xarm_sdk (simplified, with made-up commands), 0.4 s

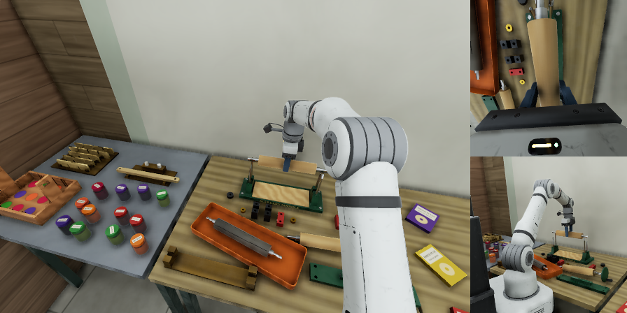R 644 286 182, 0 0 -100, 98 21 0, 41. Camera 0 188 728, 69 34 -63, 44 -90 0
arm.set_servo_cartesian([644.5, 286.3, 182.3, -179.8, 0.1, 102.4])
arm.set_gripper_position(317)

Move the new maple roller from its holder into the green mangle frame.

arm.set_servo_cartesian([644.8, 286.4, 122.0, -179.8, 0.1, 102.3])
arm.set_gripper_position(240)
